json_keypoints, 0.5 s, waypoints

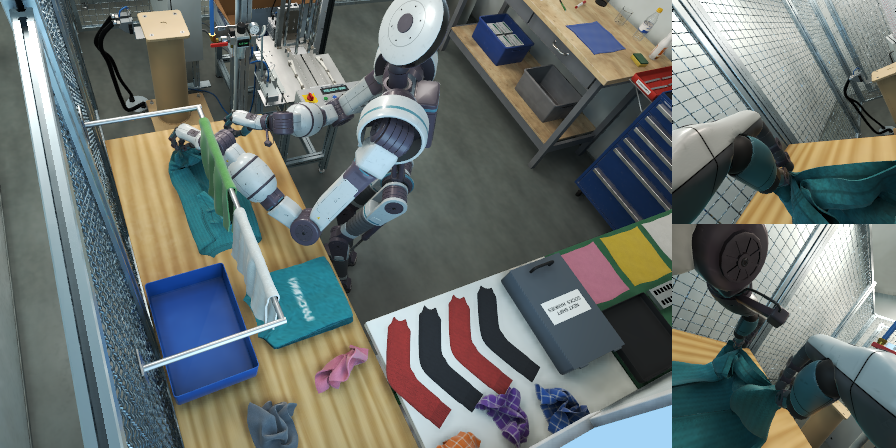R 627 57 171, 47 -5 -88, 87 -10 47, 0, tips 23 52 152, 31 71 155, 6 66 153. L 789 176 148, 39 -8 -92, -89 20 -40, 0, tips 18 -48 154, 30 -63 155, 5 -64 154. Base. Camera 196 1384 1669, -4 -57 -82, -96 -20 19
{"right": {"points": [570.5, 63.3, 276.5, 618.3, 58.1, 166.1, 635.8, 56.1, 175.6], "thumb": [23.4, 52.0, 151.7], "index": [31.3, 70.6, 154.8], "middle": [6.1, 66.3, 152.7]}, "left": {"points": [742.3, 186.4, 258.3, 780.4, 178.2, 144.4, 798.3, 174.3, 152.4], "thumb": [18.2, -47.7, 153.8], "index": [30.3, -62.6, 155.0], "middle": [4.9, -63.8, 154.5]}, "base": [0.0, 0.0, 0.000]}

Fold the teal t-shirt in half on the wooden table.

{"right": {"points": [551.8, 86.3, 289.4, 606.9, 75.7, 182.9, 623.5, 72.8, 193.6], "thumb": [25.4, 78.1, 139.8], "index": [29.1, 48.9, 145.5], "middle": [6.5, 59.3, 149.3]}, "left": {"points": [717.6, 211.7, 286.3, 774.7, 196.7, 181.4, 790.8, 192.5, 192.6], "thumb": [25.4, -83.9, 137.8], "index": [28.6, -39.6, 143.7], "middle": [6.6, -52.2, 148.2]}, "base": [0.0, -0.2, 0.000]}
